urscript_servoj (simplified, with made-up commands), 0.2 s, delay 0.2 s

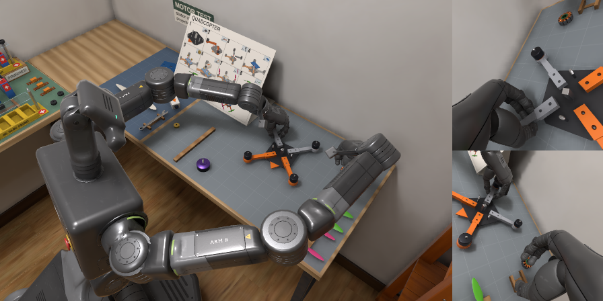R joints 114 35 -95 43 122 -74 -46, 676 -287 141, 0 0 -100, 61 79 0, 32, tips 15 23 124, 24 70 125, 7 70 125, -10 40 66, -21 39 60. L joints 101 13 -90 65 69 -60 33, 680 3 31, 3 4 -100, -91 40 -1, 9, tips 15 -35 124, 24 -59 125, 6 -59 125, -10 -43 56, -22 -41 51. Torso joints 187. Base. Camera 44 -594 935, 37 54 -76, 82 -57 0
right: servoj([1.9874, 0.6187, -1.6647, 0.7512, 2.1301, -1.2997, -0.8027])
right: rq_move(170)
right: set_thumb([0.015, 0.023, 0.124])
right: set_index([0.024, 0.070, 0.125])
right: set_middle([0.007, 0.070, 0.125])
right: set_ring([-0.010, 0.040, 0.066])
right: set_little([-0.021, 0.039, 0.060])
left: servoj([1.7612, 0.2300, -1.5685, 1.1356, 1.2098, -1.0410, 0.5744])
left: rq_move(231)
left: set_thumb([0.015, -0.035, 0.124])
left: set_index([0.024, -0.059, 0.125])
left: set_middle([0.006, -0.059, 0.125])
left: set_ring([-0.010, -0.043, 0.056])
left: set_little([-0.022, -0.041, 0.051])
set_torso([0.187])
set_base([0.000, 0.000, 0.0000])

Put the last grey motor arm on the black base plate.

right: set_ring([-0.010, 0.041, 0.065])
left: servoj([1.7532, 0.2427, -1.5632, 1.1492, 1.2107, -1.0249, 0.5611])
left: rq_move(255)
left: set_thumb([0.017, -0.052, 0.118])
left: set_index([0.023, -0.052, 0.123])
left: set_middle([0.005, -0.051, 0.121])
left: set_ring([-0.010, -0.044, 0.056])
left: set_little([-0.021, -0.041, 0.051])
set_base([0.000, 0.000, 0.0001])
